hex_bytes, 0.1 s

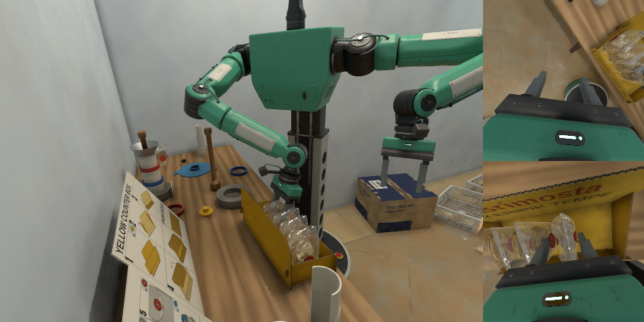R 82 521 729, -29 95 -11, -37 0 93, 58. L 388 364 602, -15 95 -26, -87 0 50, 69. Base. Camera 621, -3 40 92, 100 8 0

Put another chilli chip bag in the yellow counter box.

85C8036F57F07ED8086A2800800800800800800600800800800
